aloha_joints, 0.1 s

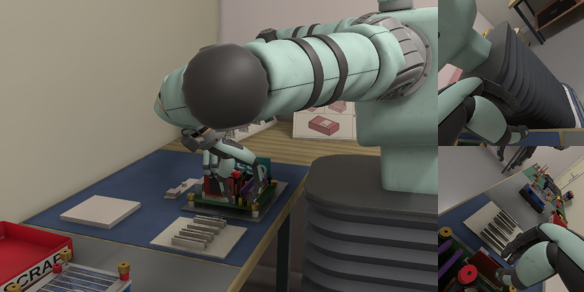R joints 82 46 -86 114 90 -47 17, 385 3 96, -3 -2 -100, 14 99 -3, 14, tips 13 26 104, 19 53 105, 5 52 105. L joints 63 78 -68 128 147 -93 -66, 275 219 132, -1 0 -100, 87 50 -1, 25, tips 12 -21 104, 20 -58 105, 6 -58 105. Torso joints 257. Base. Camera 82 979 449, 28 -92 -27, -96 -29 0
[1.107, 1.364, -1.190, 2.230, 2.565, -1.625, -1.150, 0.31, 0.012, -0.021, 0.104, 0.020, -0.058, 0.105, 0.006, -0.058, 0.105, 1.423, 0.809, -1.494, 1.985, 1.565, -0.814, 0.292, 0.18, 0.013, 0.026, 0.104, 0.019, 0.053, 0.105, 0.005, 0.052, 0.105, 0.257, 0.000, 0.000, 0.000]

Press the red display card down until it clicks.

[1.107, 1.364, -1.190, 2.230, 2.565, -1.625, -1.149, 0.31, 0.012, -0.021, 0.104, 0.021, -0.058, 0.105, 0.006, -0.058, 0.105, 1.416, 0.816, -1.489, 1.993, 1.557, -0.804, 0.274, 0.09, 0.013, 0.029, 0.104, 0.020, 0.049, 0.105, 0.005, 0.047, 0.105, 0.257, 0.000, 0.000, 0.000]
